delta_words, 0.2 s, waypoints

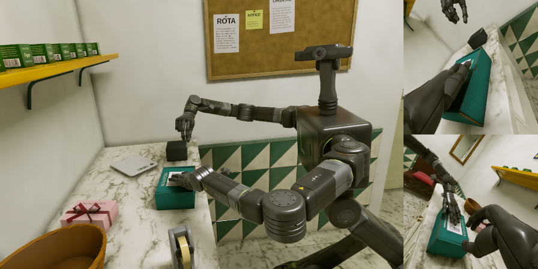R -96 421 1131, -12 87 -48, -22 -50 -84, 28, tips 15 25 124, 23 68 125, 7 68 125, -10 40 66, -21 40 59. L -85 571 898, -14 95 27, 44 31 -84, 27, tips 56 -104 74, 26 -143 97, 4 -149 107, -18 -144 98, -40 -122 85. Base. Camera 608, -2 34 94, 100 7 0

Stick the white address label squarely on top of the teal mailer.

R right 1 away 1 tipaway 0 open 1t500500500i500500500m500500500r500500500l500500499 L up 22 away 8 tipnear 1 tipright 1 close 1t500500500i500499500m503503501r500500501l500500499 B500500500
